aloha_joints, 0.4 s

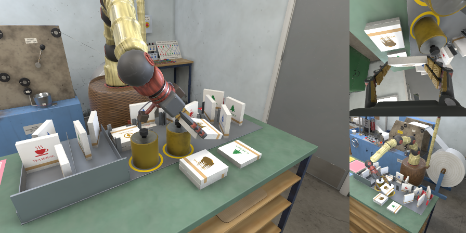R joints 13 37 32 52 41 79 -113, 737 20 159, -6 67 -74, -99 5 13, 103. Torso joints 249. Base. Camera 1180 -328 456, -76 48 -43, 53 85 1
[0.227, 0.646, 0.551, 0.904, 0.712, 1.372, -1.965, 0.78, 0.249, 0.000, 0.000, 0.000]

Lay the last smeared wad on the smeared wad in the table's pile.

[0.299, 0.965, 0.463, 0.664, 0.888, 1.481, -2.145, 0.71, 0.249, 0.000, 0.000, 0.000]
